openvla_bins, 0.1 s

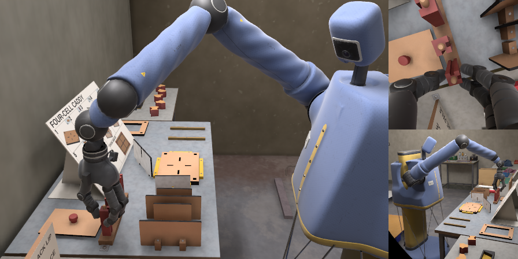R -246 230 882, -1 91 42, 92 17 -35, 24, tips 0 -24 177, 15 23 178, -15 23 178. Base. Camera 671, 1 -91 -42

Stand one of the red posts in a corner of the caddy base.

127 128 128 128 128 128 17 128 126 126 128 131 127 128 131 127 128 128 128
